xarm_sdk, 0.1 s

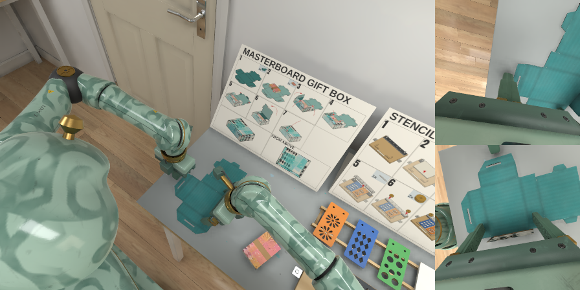R 440 -43 16, 0 42 -91, 100 0 0, 102. L 446 116 19, -1 2 -100, 1 -100 -2, 0. Base. Camera 176 -185 748, 49 30 -82, 59 -81 6
right.set_servo_cartesian([440.3, -42.7, 16.1, 179.9, -25.1, 90.1])
right.set_gripper_position(790)
left.set_servo_cartesian([445.9, 115.9, 19.4, -178.9, 0.4, 0.7])
left.set_gripper_position(0)
base.move(0.0, 0.0, 0.0)

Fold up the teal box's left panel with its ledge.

right.set_servo_cartesian([440.6, -41.8, 8.6, 179.4, -24.7, 90.5])
right.set_gripper_position(791)
left.set_servo_cartesian([445.8, 117.7, 10.9, -178.3, 0.3, 0.6])
